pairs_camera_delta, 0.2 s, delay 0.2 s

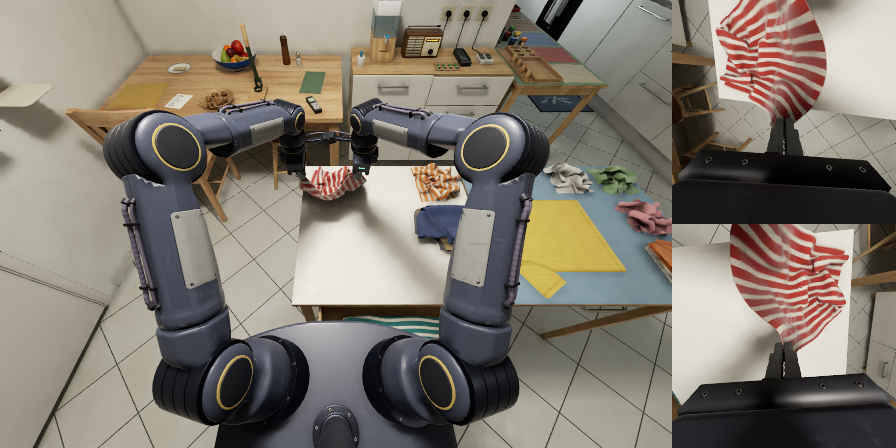R 69 -157 775, -3 41 91, 6 -91 41, 2. L -107 -156 776, 4 42 91, 0 91 -42, 2. Base. Head 0 56. Camera 1572, 0 -56 -83

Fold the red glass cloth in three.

R: position x=+7 y=-5 z=-72 rotation rx=+3.6 ry=-0.2 rz=-1.9 grip=-2 | L: position x=-2 y=-2 z=-73 rotation rx=+3.3 ry=-0.8 rz=+0.5 grip=-2 | base forward=+0 left=+0 turn_left=+0.0
